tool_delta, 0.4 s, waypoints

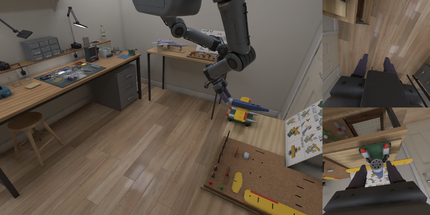R 432 579 1006, 58 75 -32, 49 -1 87, 56. L 428 544 1235, 0 100 0, -92 0 39, 48. Base. Camera 1534, 1 55 84, 100 -1 0

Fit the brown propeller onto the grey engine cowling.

R489447476493508483472 L500500500 B500500500
